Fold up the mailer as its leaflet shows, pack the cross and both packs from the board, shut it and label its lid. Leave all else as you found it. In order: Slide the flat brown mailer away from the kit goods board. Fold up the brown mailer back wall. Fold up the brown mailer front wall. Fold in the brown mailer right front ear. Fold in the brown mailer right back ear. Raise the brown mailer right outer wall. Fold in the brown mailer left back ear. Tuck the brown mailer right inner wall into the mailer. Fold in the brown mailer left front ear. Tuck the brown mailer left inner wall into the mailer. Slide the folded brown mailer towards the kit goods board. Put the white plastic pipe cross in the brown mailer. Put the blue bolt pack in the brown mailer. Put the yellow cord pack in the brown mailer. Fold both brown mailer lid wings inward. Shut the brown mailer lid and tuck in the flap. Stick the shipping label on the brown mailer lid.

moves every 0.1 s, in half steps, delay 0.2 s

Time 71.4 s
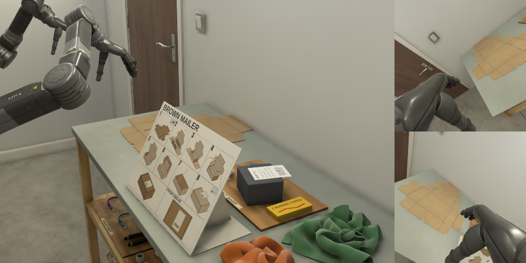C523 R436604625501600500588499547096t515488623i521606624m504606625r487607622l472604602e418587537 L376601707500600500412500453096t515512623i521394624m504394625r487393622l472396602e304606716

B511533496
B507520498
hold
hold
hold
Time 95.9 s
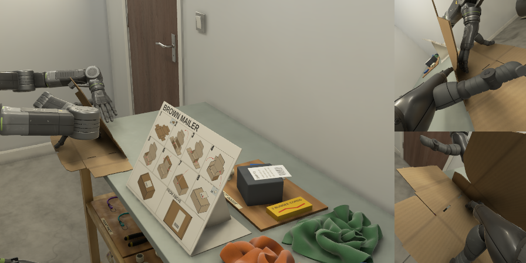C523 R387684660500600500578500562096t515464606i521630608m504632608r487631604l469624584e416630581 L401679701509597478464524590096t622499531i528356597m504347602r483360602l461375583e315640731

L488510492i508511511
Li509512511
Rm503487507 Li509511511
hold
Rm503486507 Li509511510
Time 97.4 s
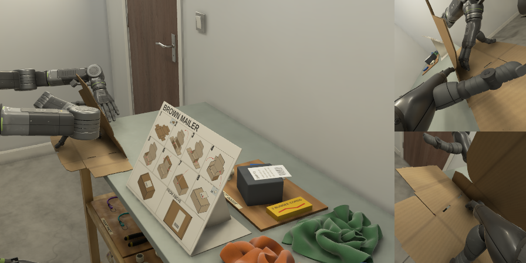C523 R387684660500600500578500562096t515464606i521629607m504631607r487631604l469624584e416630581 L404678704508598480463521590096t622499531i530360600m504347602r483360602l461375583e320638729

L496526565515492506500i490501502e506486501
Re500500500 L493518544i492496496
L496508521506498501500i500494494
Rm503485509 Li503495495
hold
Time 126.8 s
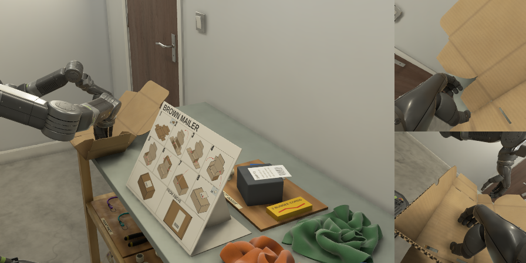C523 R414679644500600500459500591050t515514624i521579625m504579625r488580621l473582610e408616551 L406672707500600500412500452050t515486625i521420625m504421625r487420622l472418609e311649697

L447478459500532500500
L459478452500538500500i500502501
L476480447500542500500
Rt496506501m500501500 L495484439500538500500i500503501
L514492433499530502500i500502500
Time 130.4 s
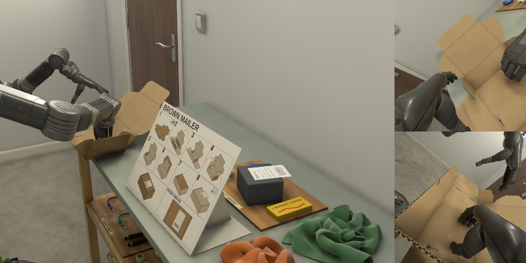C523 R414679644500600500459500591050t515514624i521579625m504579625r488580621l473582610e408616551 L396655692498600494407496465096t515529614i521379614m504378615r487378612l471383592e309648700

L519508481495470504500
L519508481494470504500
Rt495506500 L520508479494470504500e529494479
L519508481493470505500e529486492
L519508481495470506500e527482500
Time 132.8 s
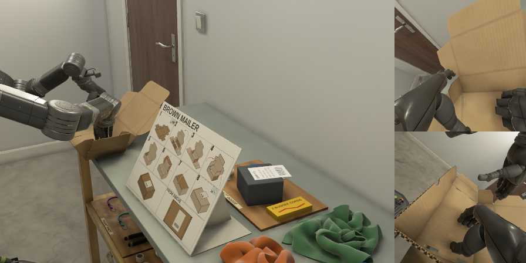C523 R414679644501600500459500591050t515514625i521579626m504579626r488580621l473582610e408616551 L406659679496598479444481419096t516536607i521371608m504371609r487370605l470376585e326643691

L450512479e467514517
Ri499501500 L448504473e470518505
Ri499501499 L449502472
L451510473
Rt498504500 L451518477499502502500i498503501m501501500
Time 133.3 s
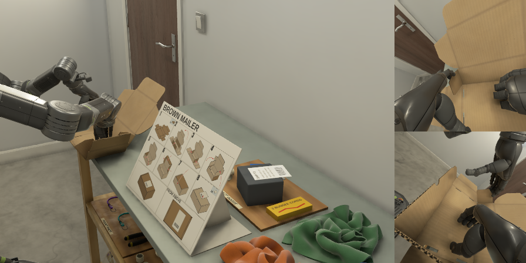C523 R414679644500600500459500591050t515514624i521579626m504579625r488580621l473582610e408616551 L397662675497598480443482420096t516536607i522370607m504370609r487370605l470376585e320645695

Rm500500499 L455524488503510499500
L459528501506520496500i498504503
Ri501500501 L470528509511522492500i498504503
L483530507515512488500i498504503
Rm500500501 L497528501519500485500i499505503
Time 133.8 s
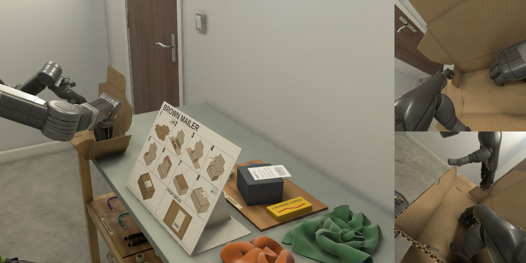C523 R414679644501600500459500591050t515515624i520580625m504579625r488580621l473582610e408616551 L386665671498599484438486423096t516536607i521369606m504370609r487370605l470376585e311650696

L507524495515492488500i499505503
L513518493510486494500m501500500
L516512490503480499500
L520510492499474502500
L522510491496472503500
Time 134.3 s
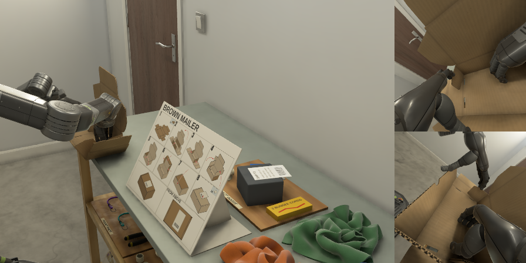C523 R414679644500600500459500591050t515514624i521579626m504580625r488580621l473582610e408616551 L385669671509600498436504423096t516536607i521371607m504371609r487370605l470376585e305652697

L522510491496472503500i499504503m502500500
L523512490495472504500e535502466
Ri500499499 L527512491496472503500e527518435
L525514490496470503500t504499501i500504503e515536397
Rt499504500 L520516492497476505500m502502501e505536399
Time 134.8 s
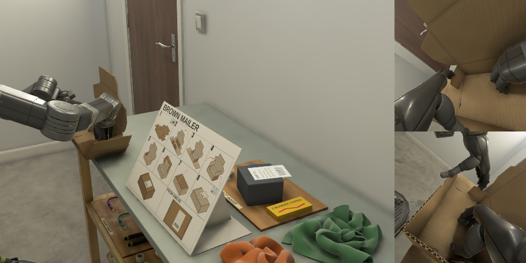C523 R414679644501600501459500591050t515514624i521580626m504580625r488580621l473582610e408616551 L388669669510599499454504411096t513536606i521371607m504369608r487370605l470376585e313653689

Ri500501500 L512518495497486505500t506500501
Lm502502502
Lt506499501i500504503
Rm500499499 Lm502503502
Lt504499500
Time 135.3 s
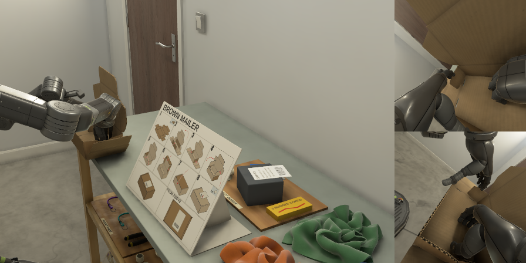C523 R414679644501600501459500591050t515515624i521579625m504580625r488580621l473582610e408616551 L391669667510599500467503406096t513536607i521371607m504369608r487370605l470376585e315658674

hold
Lm501504502
Rt500503501m500501501 Lt501499501
R496496500
R491452504501500503500 Lm502504503
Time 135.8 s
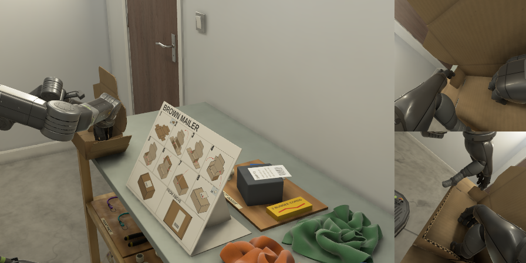C523 R414679644501600500459500591049t515515624i521579625m504579625r488580621l473582610e408616551 L392669667511599501468504405096t517536606i521370607m504369608r487370605l470376585e315658674

R492410503t501502500e513456480 Lt501498501
R498384490504502502500t500498500e515442467 Lt500498501i501505504m502505503
R506394462505504503500 Lt499498501m502505503
R514404438507506504500t500497500 Lt499498502i501506504
R524424418509504505500
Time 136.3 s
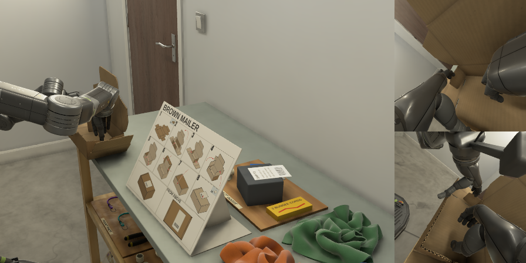C523 R413666643500600501459499591047t515517625i521579625m504580625r488580621l473582610e410610548 L392670667511599502468505405096t517536606i521370607m504369608r487370605l470376585e315658674

R533440405509504505500 Lt499498501
R541464398511502505500 Lm501504503
R547482391511502505500e466490408 Lt499499501
R550496389511502505500e462492413
R552502385511502505500e460494421 Lm501504503
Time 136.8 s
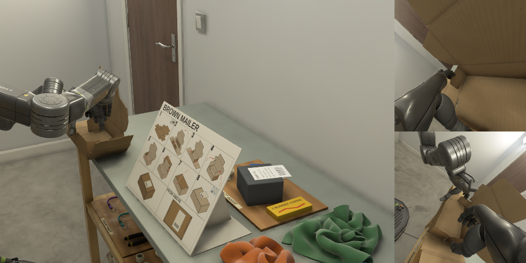C523 R417650627498600507463492593050t515514625i521579625m504580625r488580621l473582610e407603527 L392670667511599502468505405096t516536607i521371608m504370608r487370605l470376585e315658674

R550508393511502505500e461500435
R547518400511502505500e466500449 Li500506503
R536534426509502505500 Lm501504503
R520554456505500503500
R498552499 Lt499500500
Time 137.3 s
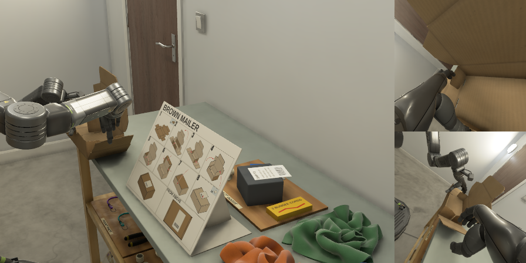C523 R430650598493598518465481592050t515514625i521579625m504580625r488580621l473582610e398602509 L392670667511599502468506405096t515535607i521371608m504370609r487370605l470376585e315658674

R480530539500500500500
R469494565
R462472573 Lm500503503
R458464577 Lt501500499i499506504
R457464579i500502501e523492530
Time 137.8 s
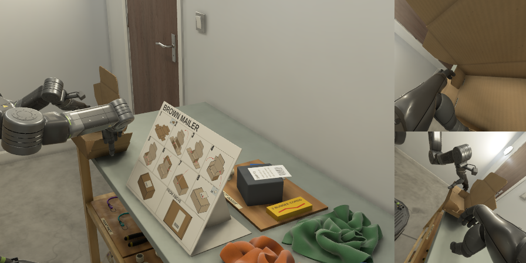C523 R430657598492597522466477591049t515514625i521578625m504578625r488580621l473582610e397605509 L392670667511599502468505405096t514536607i522371607m505371609r487370605l470376585e315658674

R459470580497498501500i500502501e525492535 Lt502500499m500504502
R460478583e527496543
R467492577497496501500i500499500 Lt502499501i499507505
R478504570498490499500m500501500
R490520558498488499500
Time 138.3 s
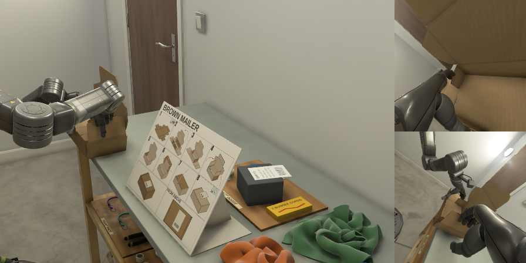C523 R421649614492597522465477591051t515514625i521580626m504580625r488580621l473582610e402604516 L392670667511599502468505405096t514536606i522370607m504370609r487370605l470376585e315658674

R498530553500490500500
R501528537 Lt501499501i499507505m501503501
R501516521
Ri500502500m500500501 Li499508505
hold
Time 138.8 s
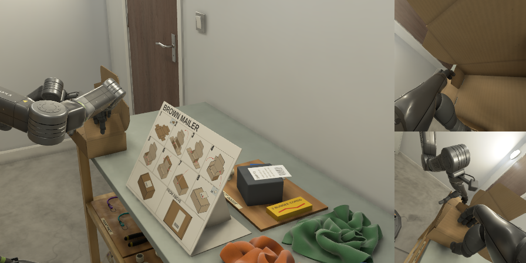C523 R417653629490597521459477588049t515514625i521578625m504580625r488580621l473582610e406608528 L392670667511599502468505405096t515536606i521370607m504371609r487370605l470376585e315658674

Ri500503500
Li498508505m500502501
R504504506502498501500i500504500
R516518517514492507500m500500499
R528534533525488513500 Lt501500500
R525548542527488514500i499504500 Li498509505
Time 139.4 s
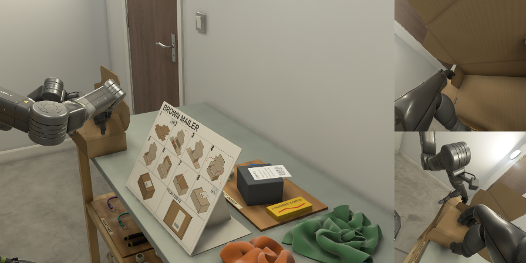C523 R417653629490597521459477588049t515514625i521578625m504579626r488580621l473582610e406609529 L392670667511599502468505406096t515535607i521370607m504371609r487370605l470376585e315658674

R513552545518490509500i499504500
R500544536495494497500e505510543 Li498509506m501502502
R494532524478498486500
R495516513478500486500i500498500m500501501 Li498510506
Lt500501500m501502501
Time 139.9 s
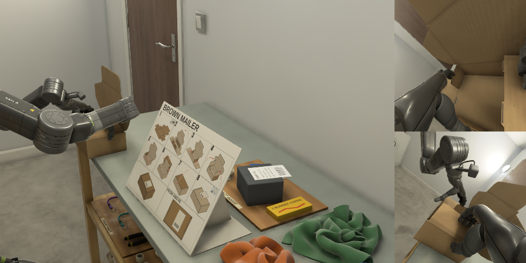C523 R421662637480592533454462580051t515514625i521582625m504578624r488580621l473582610e405619539 L392670667511599502467505406096t515536607i521370607m504371609r487370605l470376585e315658674

R499504502m500502502
hold
hold
Rm499502501
Rt500501499m499500500l500501500 Lt500499500i498511506
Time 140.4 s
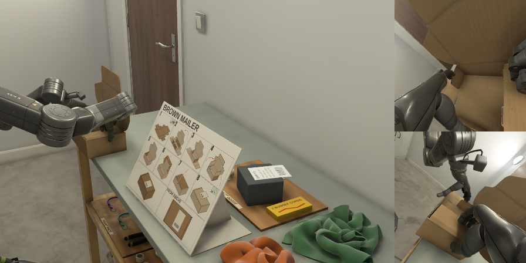C523 R421664638486596524452472583050t515514625i521580625m504579625r488580621l473582610e407616541 L392670667511599502468506406096t515537607i521370607m504370609r487370605l470376585e315658674

R498506504495500497500t500505500i500495500m500495500r500495500l500497500
R496512503486500493500
R495516504480500490500t500505500r500495500 Lm501501501
R495518504477500488500t500504500i500495500m500494500r500495500l500497500
R496520503479500489500t500499499m500499499r500495500l500497500 Li498511507
R499520502480500490500t500499500i501496500m500501500r500495500l500497500
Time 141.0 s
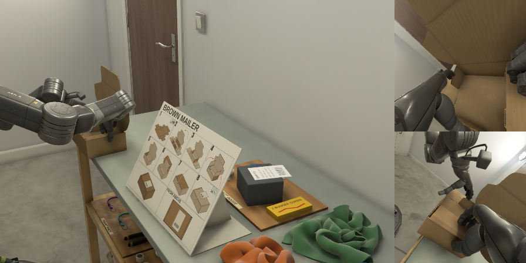C523 R420666639489597519451478585044t515518625i520576625m504578626r488576621l473580610e408614543 L392670667511599502468506406096t515536606i521370607m504371609r487370605l470376585e315658674

R501520498484500492500t500501500i501500500m500499500r500496500l500495500
R501520498487500491500t501508499i500498500m500496500l500494500 Lt501500500
R502520496488500494500
R501516498489500495500t501507499i500497500l500497500 Li498512507
R502512496491500495500t500505500i500496500m500497500l500497500
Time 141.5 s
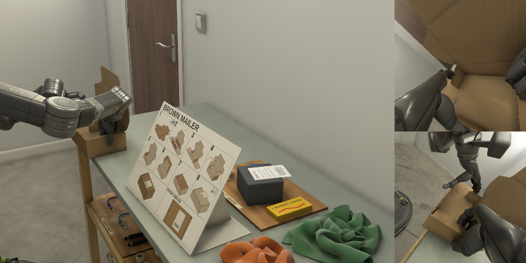C523 R421671638498600504450496587038t515520624i521572625m504574625r488569621l472573610e409612547 L392670667511599502468506406096t515536606i521370607m504370609r487370605l470376585e315658674

R502510496491500495500r500499500
R502508496495498497500i500496500m500497500l500497500
R502506496498498499500t500503499i500495499m500497499l500497500
R503504495504496502500t500504499m500497499l500497500 Lt501499500i498513507
R505500494505494503500t500505499i500496499m500497500
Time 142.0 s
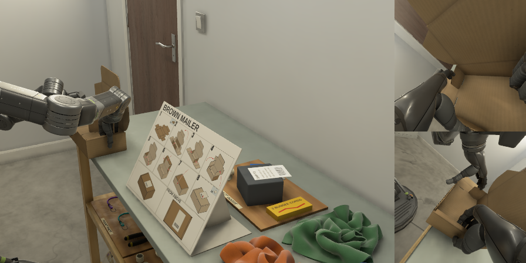C523 R421673637502600497450504587027t516528624i521569625m504570625r488568621l472569610e409611549 L392670667511599502468506406096t515536606i521370607m504370609r487370605l470376585e315658674

R505498496505494503500t500505499i500496499
R501496498t500505499i500495499m500498500l500499500
R500496500t500505499i500494499m500497499r500499500l500498500
R500494500500498500500t500506499i500493499m500496499
Rt501507498i500493499 Lt500500501
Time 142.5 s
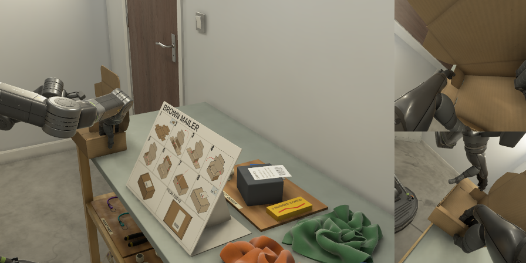C523 R422674636500600500447500585019t516533623i521567625m504567625r488568621l472566610e409612548 L392670667511599502468506406096t515536606i521371607m504370609r487370605l470376585e315658674

R499494502t501508498i500492498m500496499r500499500l500498500e504490502 Lt500501500
Rt501509497i499492498m500496499r500499500
Rt501510497i499492498l500498500 Lt500500499
Rt501511496i499492498m500497499r500498500 Lm501500500
Rt501512496i500493498m500497499l500498500
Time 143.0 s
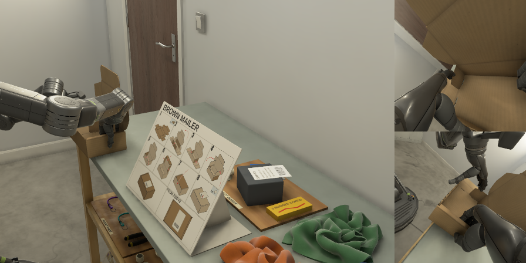C523 R422673635500600500446500584011t516536622i521562625m504563624r488566621l472563610e409611548 L392670667511599502468506406096t515537606i521371607m504371609r487370605l470376585e315658674

Rt501513496i500493498
Rt501514495i500493498m501498500r500498500
Rt502515495i500493498m501497500l500499500 Li498513507
Rt502516494i500492498r500498500l500498500 Lt501500500
R497496505t502517493i500491497m500496499r500498499
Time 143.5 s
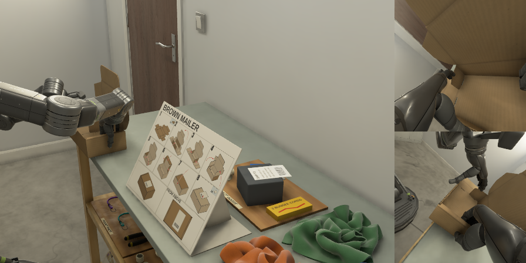C523 R422673635500600500446500584005t516539622i521559624m504559623r488564621l472560610e409611547 L392670667511599502468506406096t514536605i521371607m504370609r487370605l470376585e315658674

Rt502519492i499489496m500495498r500498499l501498500
Rt502521491r500498499 Lt501500500
R495496504t502522491i499488496m500495498r500499500
Rt503523490m500494498l500499500
Rt503524489i500487495r500499500 Lt501500500
Rt503525488i499485494m500493497l500498500
Rt503526487i499485494m500492497r500498500
Rt503527487 Lm500499500
Rt504528486i500484494l500499499 L495498497493502505500i498513508e496510469
Rr500498500 L491476495494504504500e494518434
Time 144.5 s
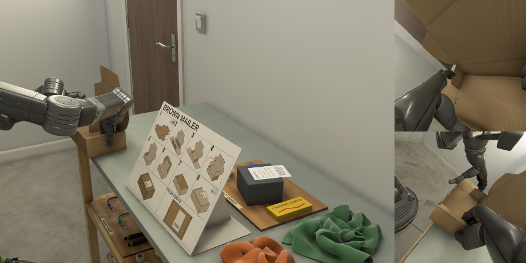C523 R422673635500600500446500584004t516539623i520558625m504558624r488560620l472557610e409611547 L392670667511599502468506406096t515537605i521371607m504370609r487370605l470376585e315658674

L487462495496512503500e492518437
L485454499501522498500t500499501i501495497m500501500
L484458501507532495500i502489494
L485464503508536493500i502489493
Ri498483493m501491496r500498500 L487468504510540494500t500500501
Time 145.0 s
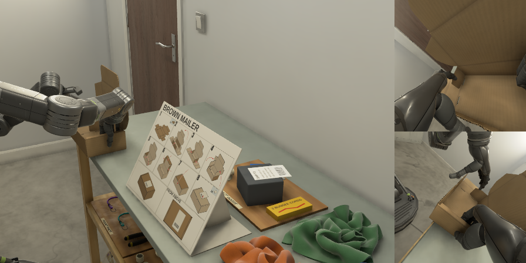C523 R422673636500600500446500584003t516540623i522558625m504558625r488558621l472556609e409611548 L391664667510600500460504408096t515537605i519382614m504370609r487370605l470376585e314661666

R499498502 L487468504510540494500
L487468503510540494500
L486468502508540493500
Rt503527486m500491495r500497499l501499500 L488474501507530495500
L493484501505516496500
